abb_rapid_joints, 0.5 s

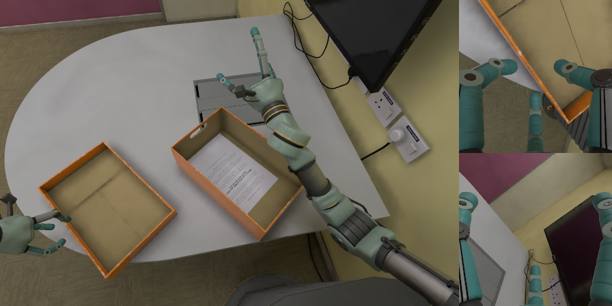R joints 43 -9 -29 88 -18 -45 110, 728 36 379, 97 18 16, 10 -89 44, 142, tips 0 -82 147, 71 41 147, -71 41 147. L joints 64 70 -76 44 -89 87 -111, 472 627 90, 25 -32 -91, 56 -72 41, 53, tips 0 35 147, 30 -17 147, -30 -17 147. Torso joints 359. Camera 241 175 761, 50 -10 -86, -18 -98 0
T_ROB_R: MoveAbsJ [43.2,-8.7,-28.6,88.2,-18.0,-44.5,110.1], vmax, fine, tool0;
T_ROB_R: g_MoveTo 142.1;
T_ROB_R: Set_thumb [0.0,-81.9,146.7];
T_ROB_R: Set_index [70.7,40.8,146.7];
T_ROB_R: Set_middle [-70.8,40.9,146.7];
T_ROB_L: MoveAbsJ [64.5,69.8,-76.3,43.9,-89.1,87.0,-111.1], vmax, fine, tool0;
T_ROB_L: g_MoveTo 52.8;
T_ROB_L: Set_thumb [0.0,34.6,146.6];
T_ROB_L: Set_index [29.7,-17.3,146.6];
T_ROB_L: Set_middle [-29.6,-17.3,146.8];
Set_torso [359.2];

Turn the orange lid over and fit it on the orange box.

T_ROB_R: MoveAbsJ [47.1,-8.0,-23.2,96.4,19.6,-73.4,104.9], vmax, fine, tool0;
T_ROB_R: Set_thumb [0.0,-81.8,146.7];
T_ROB_R: Set_index [70.7,40.8,146.8];
T_ROB_R: Set_middle [-70.7,40.8,146.8];
T_ROB_L: MoveAbsJ [59.0,64.0,-75.0,35.8,-85.3,82.9,-114.8], vmax, fine, tool0;
T_ROB_L: g_MoveTo 53.1;
T_ROB_L: Set_thumb [0.0,34.7,147.2];
T_ROB_L: Set_index [29.6,-17.5,146.9];
T_ROB_L: Set_middle [-29.9,-17.6,146.9];
